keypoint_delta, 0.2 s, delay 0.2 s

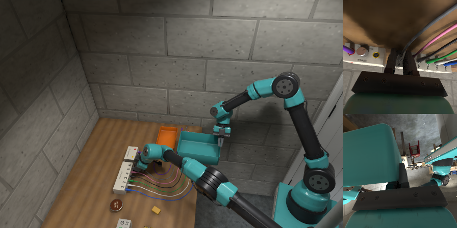R 258 1080 893, -12 77 -63, 98 0 -19, 3. L -226 1169 802, -52 85 8, -15 0 -99, 19. Camera 2021, -2 68 73, 100 2 0

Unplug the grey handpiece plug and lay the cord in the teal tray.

R506500501509501498500501501 L496506500500500500500500500
